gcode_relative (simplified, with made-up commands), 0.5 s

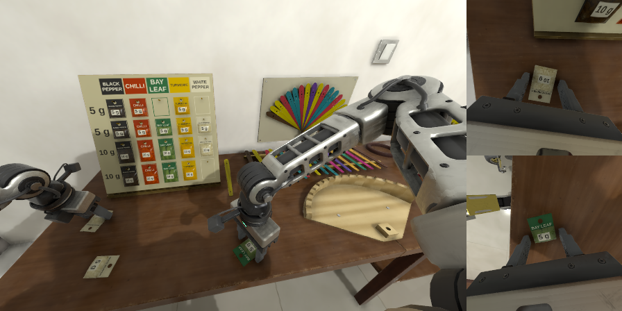R 301 -164 18, 0 0 -100, 98 19 0, 58. L 568 216 19, 30 -16 -94, -46 -89 0, 58. Base. Camera 122 -37 419, 77 -35 -53, -41 -91 0

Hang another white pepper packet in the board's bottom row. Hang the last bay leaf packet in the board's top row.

T1 G91 G1 X-0.6 Y-0.2 Z-4.1 A0.0 B0.0 C0.0 S41.5
T2 G91 G1 X-0.1 Y-0.2 Z-4.0 A0.0 B0.0 C0.0 S41.7
